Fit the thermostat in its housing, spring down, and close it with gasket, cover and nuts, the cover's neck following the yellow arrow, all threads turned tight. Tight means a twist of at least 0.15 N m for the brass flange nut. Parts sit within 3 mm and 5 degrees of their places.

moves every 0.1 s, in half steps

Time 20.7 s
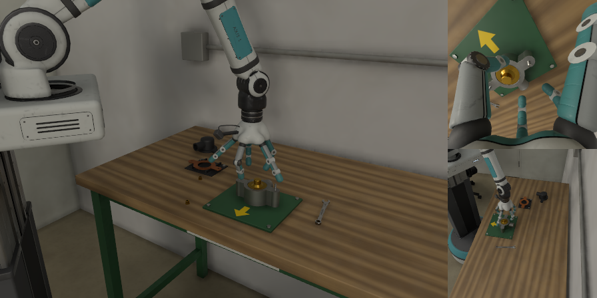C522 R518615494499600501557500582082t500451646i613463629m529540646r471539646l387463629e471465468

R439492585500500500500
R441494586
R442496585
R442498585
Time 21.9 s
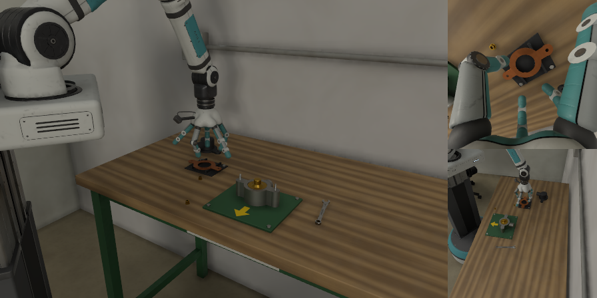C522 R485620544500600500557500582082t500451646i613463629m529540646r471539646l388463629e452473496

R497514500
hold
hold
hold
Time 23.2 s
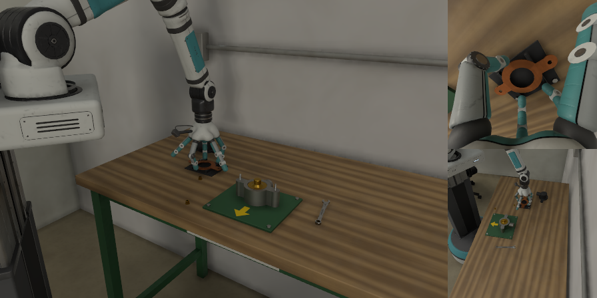C522 R483632544500600500557500582081t500451646i613463629m529539646r471539646l388463629e454482500

hold
Rt500501500m499500500r501500500
Rt500505500m497497500r503497500
Rt500508500m495494500r505494500
Rt500511500m493491500r507491500
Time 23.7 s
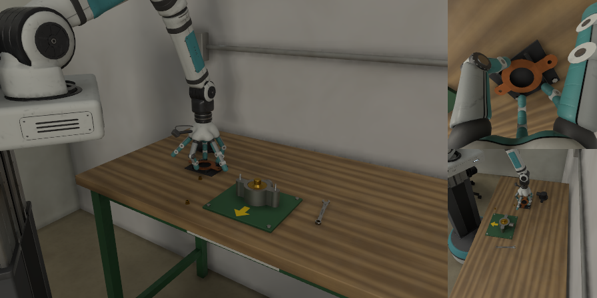C522 R483632544500600500557500582078t500454646i613463629m528538646r472538646l388463629e454482500

Rt500511500m493491500r507491500
Rt500511500m493492500r507492500
R497502495t500505500m499500500r501500500
Rt500502499m498498499r502498499
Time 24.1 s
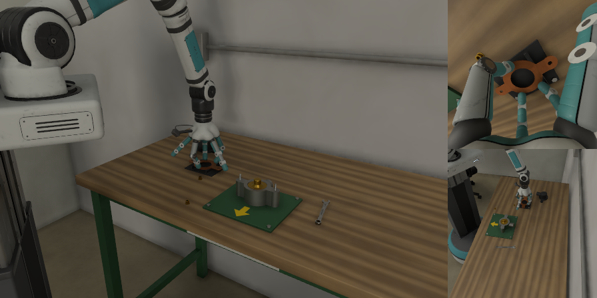C522 R483632544500600500557500582062t500464647i613463629m524533647r476533647l388463629e453481500

Rt500506497i498501502m496495498r504495498l502501502
Rt500510496i494502505m494491497r507491497l506502505
Rt500511496m493491497
Ri494502505l506502505
Ri494502505l506502505
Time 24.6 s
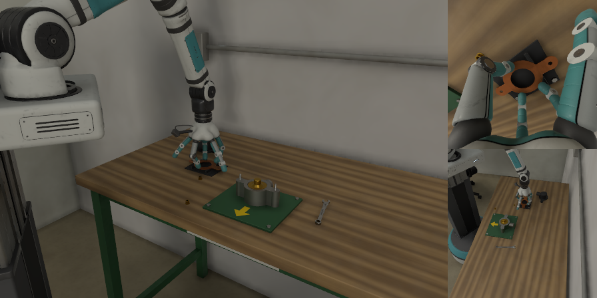C522 R483632544500600500557500582062t500464647i607465634m524533647r476532647l393465634e453481500

Ri494502505l506502505
Ri494502504l506502504
R497500495i494502504l506502504
R497490495i495502503l505502503
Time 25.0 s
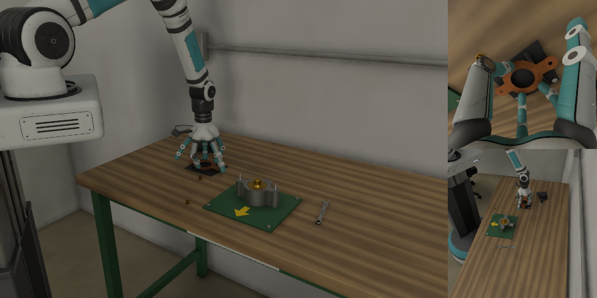C522 R483632544500600500557500582062t500464647i599467640m524533647r476532647l401467640e453481500

R498472496i494502504l506502504
R504444493
R508424484
R523426460
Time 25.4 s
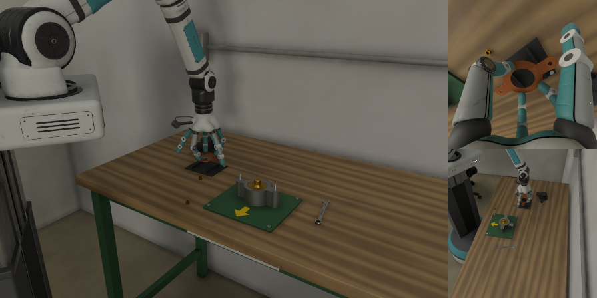C522 R484622543500600500557500582062t500464647i594469643m524533647r476532647l406469643e452473496

R540442437
R553464421
R558482415
R559490414
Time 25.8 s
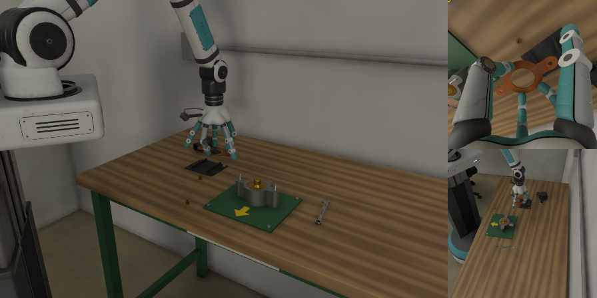C522 R494613528500600500557500582062t500464647i594469644m524533647r476532647l407469644e457465486

R557490412
R559490411
R559492411
R559492414
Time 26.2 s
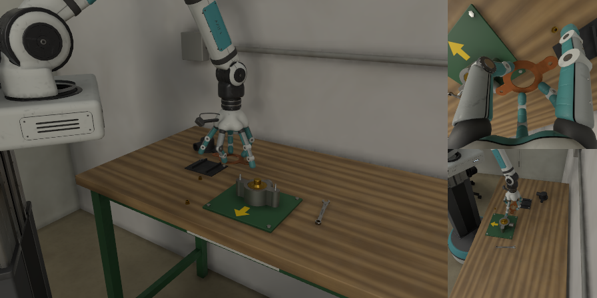C522 R507612509500600500557500582062t500464647i593469644m524533647r476532647l407469644e464463475

R557490412
R555492416
R551496423
R541504438
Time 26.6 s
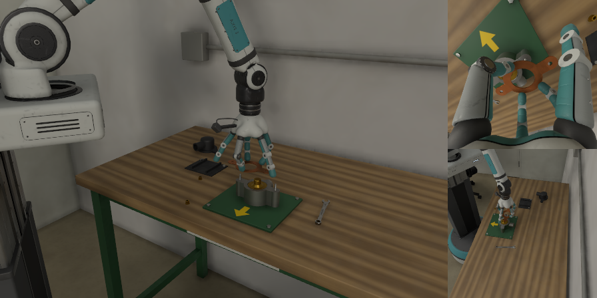C522 R519611492500600500557500582062t500464647i593469644m524533647r476532647l407469644e470463465

R531512453
R516518472
R505518488
R500508497
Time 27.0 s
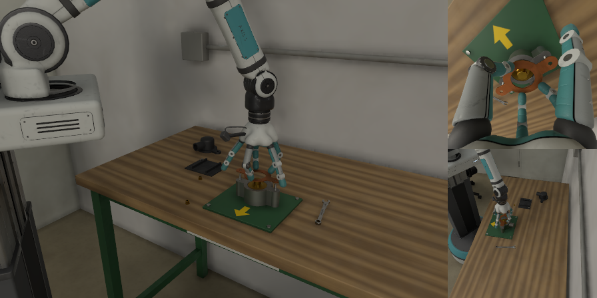C522 R524614485500600500557500582062t500464647i593469644m524533647r476532647l407469644e474466462

hold
hold
hold
R500500497
hold
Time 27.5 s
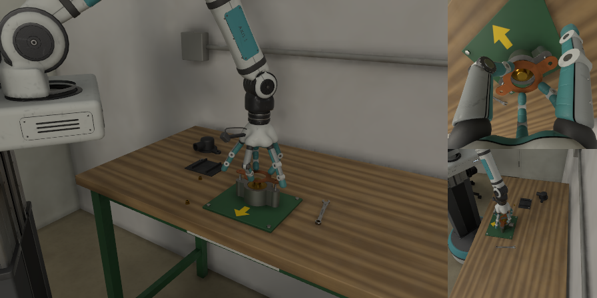C522 R524615485500600500557500582062t500464647i593469644m524533647r476532647l407469644e474466463

hold
hold
R498496496501498498500
R497498495
R497506495501498498500
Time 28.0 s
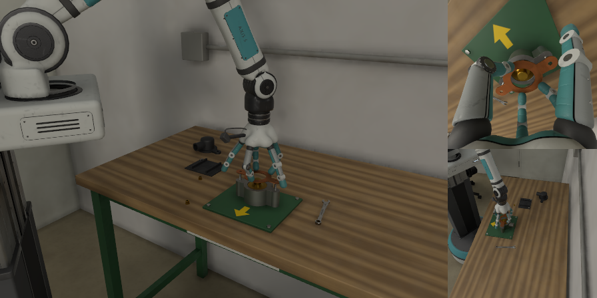C522 R524615485501600500556500583062t500464647i593469644m524533647r476532647l407469644e474466462

R498512496
R500514497
R498516499
R498516499
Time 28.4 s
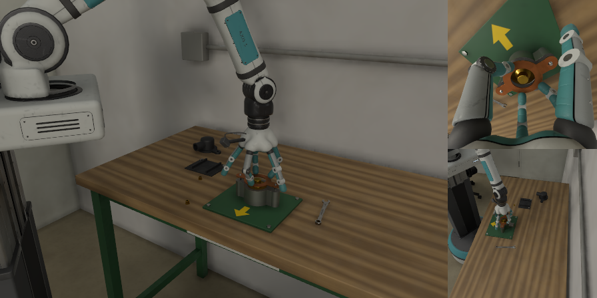C522 R524618485501600500555499583062t500464647i593469644m524533647r476532647l407469644e475468463

R500514497
R500510497
R500508497
hold
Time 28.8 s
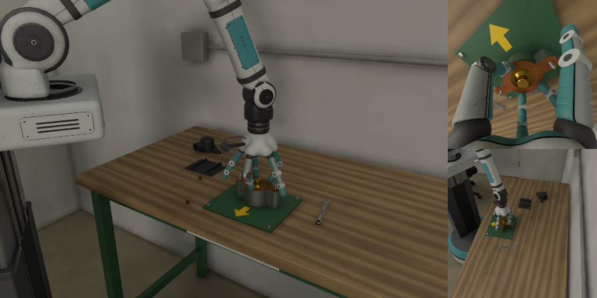C522 R524621485501600500555499583062t500464647i593469644m524533647r476532647l407469644e477470463

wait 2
Ri501500499l499500499
Rt500506497i505498496m496494498r505494498l494498496
Rt500497499i514496490m500500499r501500499l486496491
Rt500491500i516495489m502504500r498504500l484495489
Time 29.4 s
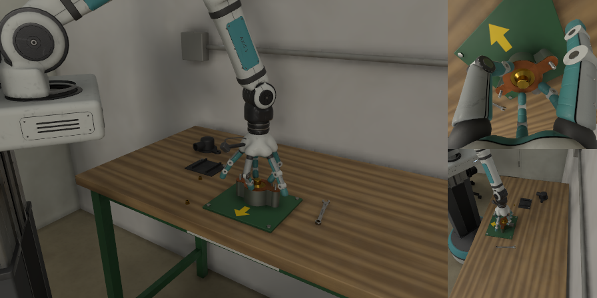C522 R524621485501600500555499583062t500463646i598468640m524532646r476532647l401468640e477470463

R497498497t500490501i512496491m503505500r497505500l486496489
Rt500493501i508497493l493498494
Rm501502500l496499496
Rl498499498
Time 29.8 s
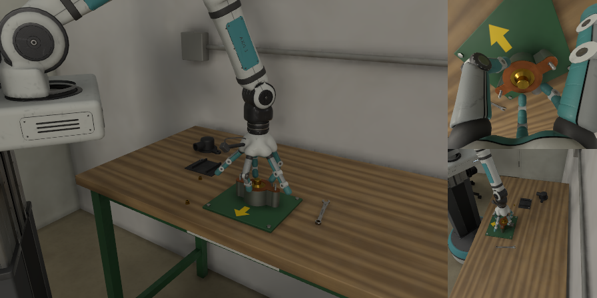C522 R524621485501600500555499583075t500454647i612463630m527537646r473537647l389464631e477470464

hold
Rl498499498
R500496497
R500494497
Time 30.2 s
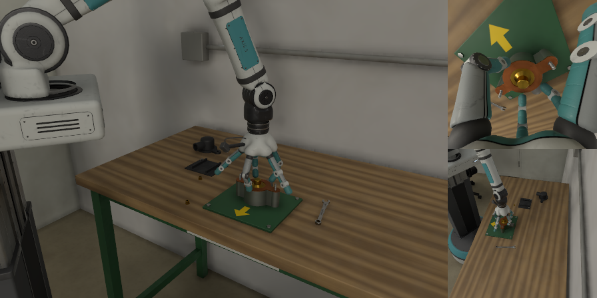C522 R524621485501600500555499583075t500454647i613463629m526537646r473537647l387463629e477470463

R498492499
R497482500
R496472505
R488466527500496500500
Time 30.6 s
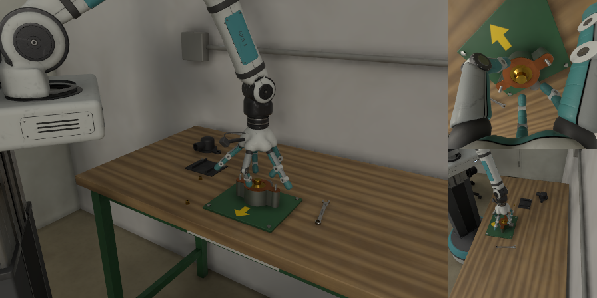C522 R523618485501600501555499583075t500454647i613463629m526537646r473537647l387463629e475467463

R479468553500490500500
R470474577500482500500
R467482590502478501500
R465488595502474501500
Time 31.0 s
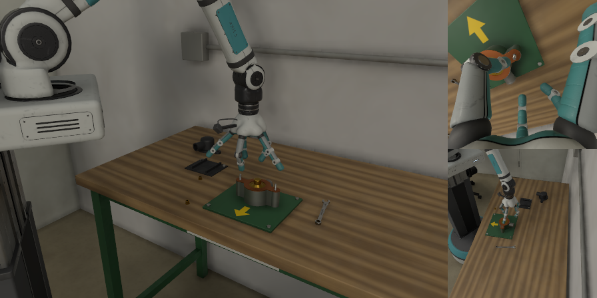C522 R517612503501600501543499590075t500454647i613463629m526537646r473537647l387463629e469465470

R465494595500470500500
R463496594500466500500
R462498596500466500500
R463498594502464501500
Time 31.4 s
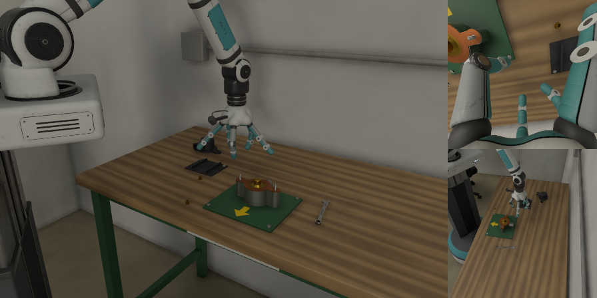C522 R510612522501600500523500597075t500454647i613463629m526537646r473537647l387463629e463468481

R464498593502464501500
R466498591500464500500
R464496593501464498500
R463498594502464501500
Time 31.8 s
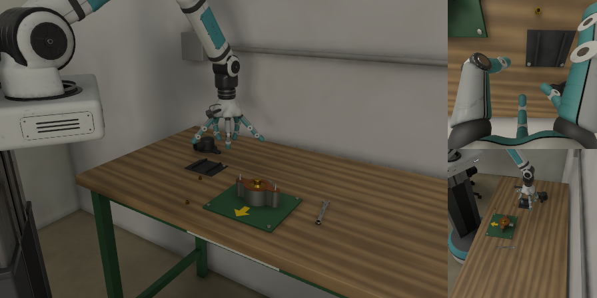C522 R502612545501600500492500600075t500454647i613463629m526537646r473537647l387463629e458472491

R463498594502466501500
R465498595500468500500
R465498595501468498500
R463500594503470500500
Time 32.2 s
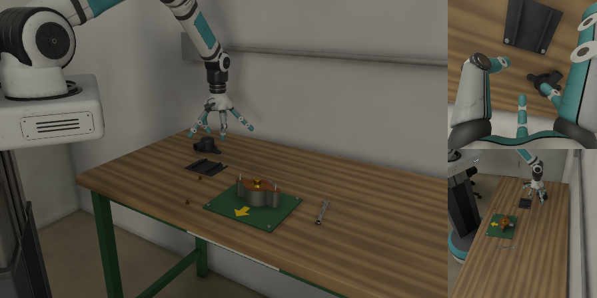C522 R494612567500600500468500595075t500454647i613463629m526537646r473537647l387463629e453481500

R464502593502476501500
R468506585500482500500
R471510575501486498500
R476514560
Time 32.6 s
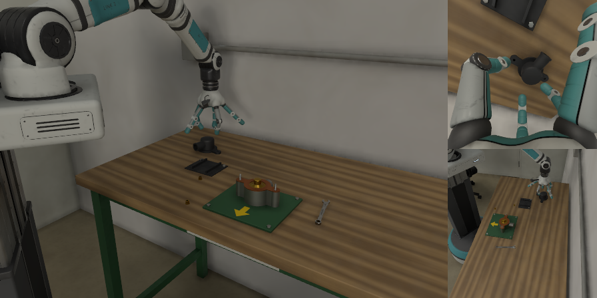C522 R487614585501600500456501590075t500454647i613463629m526537646r473537647l387463629e448493508

R480516546
R488518527
R496516507
R498510499
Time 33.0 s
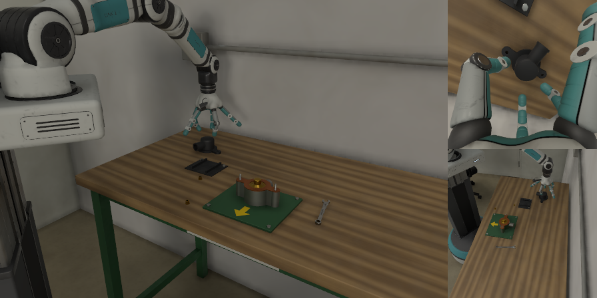C522 R486618590501600500456500590075t500454647i613463629m526537646r473537647l387463629e447501511

hold
hold
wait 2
R495506496
R491516498500498500500
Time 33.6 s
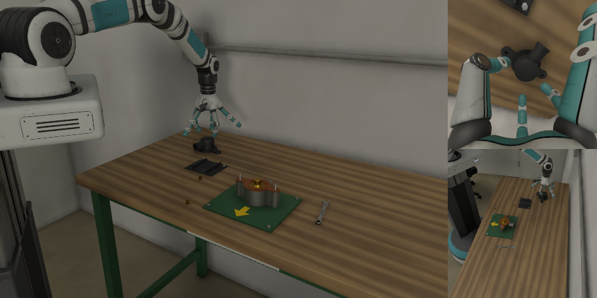C522 R485619590501600500456500590075t500454647i613463629m526537646r473537647l387463629e447502512

R488532498
R488540498
R491540498
R494532498
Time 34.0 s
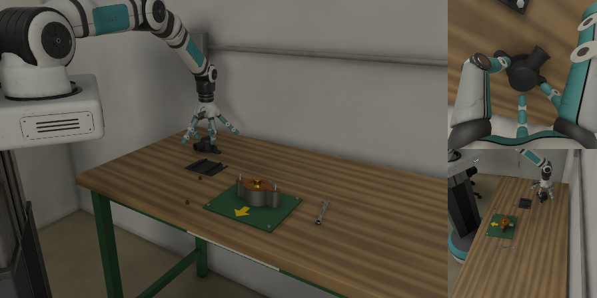C522 R483627590500600500456500590075t500454647i613463629m526537646r473537647l387463629e446508513

R497522497
R498510499
R498504496
hold
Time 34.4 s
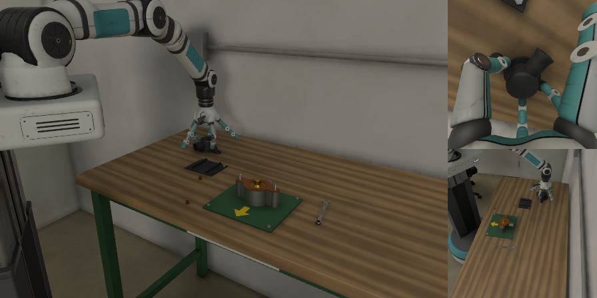C522 R483631590500600500456500590075t500454647i613463629m526537646r473537647l387463629e446511513

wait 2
Rt500502500m500499500r501499500
Rt500505500m498496500r503496500
Rt500505500
Rt500505500m497496500r503496500
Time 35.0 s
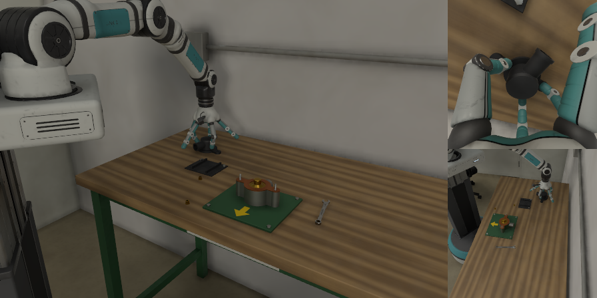C522 R483631590501600500456500590070t500457647i613463629m526535646r475535647l387463629e446511513

Rt500505500m497496500r503496500
Rt500505500r503496500
Rt500505500m497496500r503496500
Rt500505500r503496500
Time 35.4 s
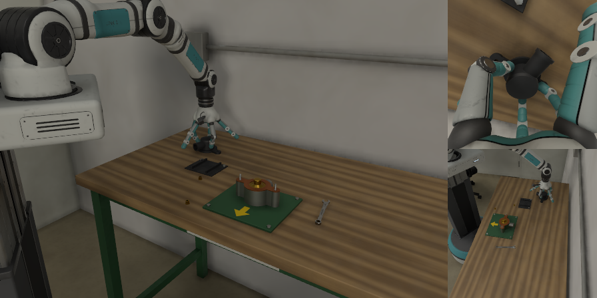C522 R483631590501600500456500590057t500464647i613463629m522530646r479530647l387463629e446511513

Rt500505500m497497500r503496500
Rt500501500m497497500r500499500
Rt500502499m500500501r501499499
Rt500510496i498501502m496494498r505493497l502500501
Rt500518492i494502505m492489494r510487494l504501504
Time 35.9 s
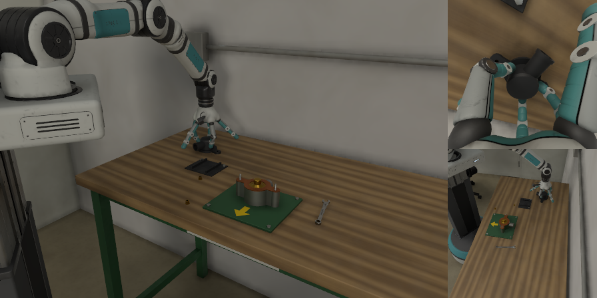C522 R483631590500600500456500590052t500467647i612464630m520528647r480528647l389464630e446511513

Rt500523489m488484491r512483491l506502505
R500494497i494502505l506502505
R498482496i494502505l506502505
R502466488t500521490i494502505r511483492l506502505
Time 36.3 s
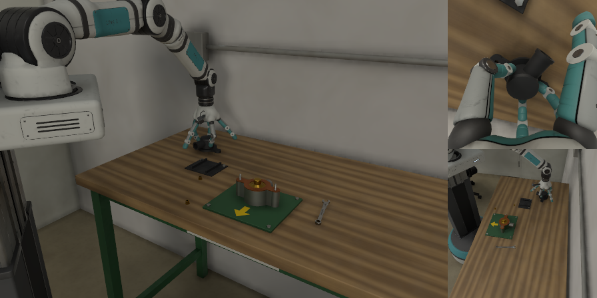C522 R483629590501600500456500590050t500468646i604466636m520527646r481527646l395466636e446510513

R512454463i494502504l506502504
R525452432500498500500i494502504l506502504
R534460409500496500500i494502504l506502504
R538472399499496502500i493502504l507502504
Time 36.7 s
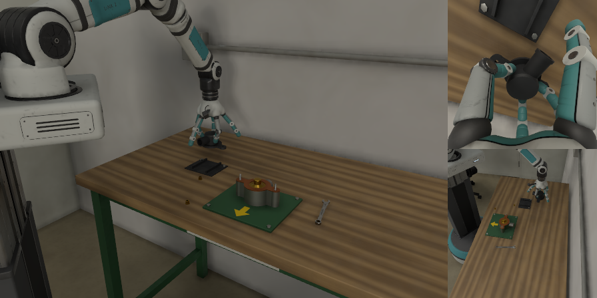C522 R489621575501600500454500589050t500468646i597468641m520527646r480527646l402468641e450493508

R539478394499496502500i494502504
R539478394500496500500
R537478393500494500500i496501502l504502502
R537478393498494499500i499500500
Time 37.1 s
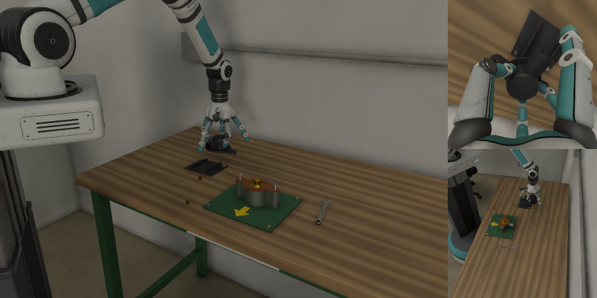C522 R498617552500600501450499587050t500468646i591470645m520527646r480527646l408470644e455480498

R540478393498494499500
R540478393499494502500i499501500l502501501
R539480394499494502500
R539480394498494499500
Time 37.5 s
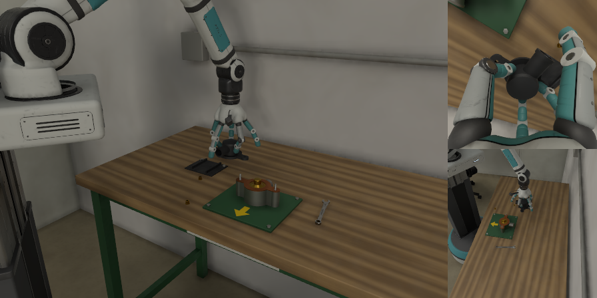C522 R505613533500600501447499585050t500468646i590471645m520527646r480527646l410471645e461470487

R539478394498494499500
R539478394500494500500
R540480396500496500500
R539480394498496499500
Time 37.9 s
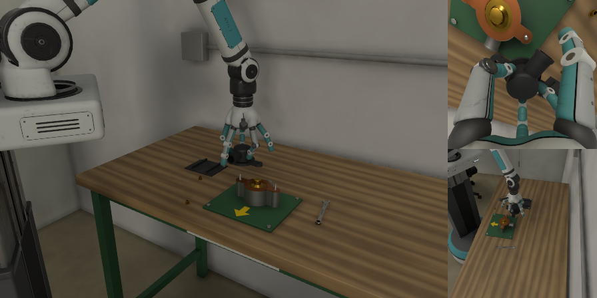C522 R515609507500600501443499582050t500468646i590471645m520527646r480527646l410471645e465464474

R538480396498496499500
R534482403
R530492418
R523504435
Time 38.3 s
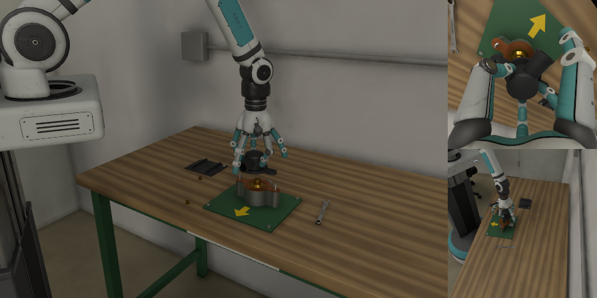C522 R522607488500600501442500582050t500468646i590471645m520527646r480527646l410471645e469460463

R514514462
R506518484
R501510496
hold
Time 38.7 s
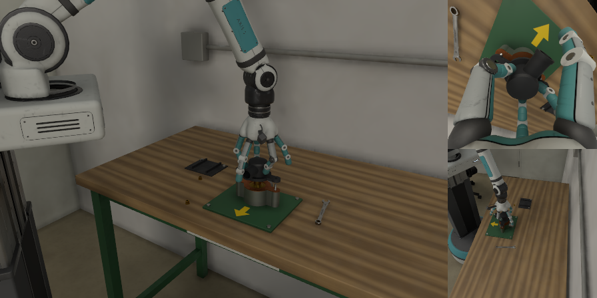C522 R524610485500600500442500582050t500468646i590471645m520527646r480527646l410471645e472462461

R497496497500500500500
R497498497
hold
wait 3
R499496494
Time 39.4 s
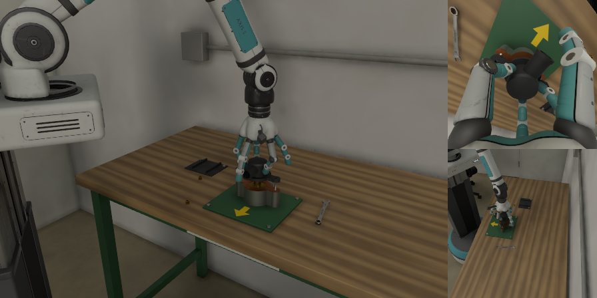C522 R524610485500600500442500582050t500468646i590471645m520527646r480527646l410471645e472462462

R499500494500502500500
R501504496
R500508497
R500508497
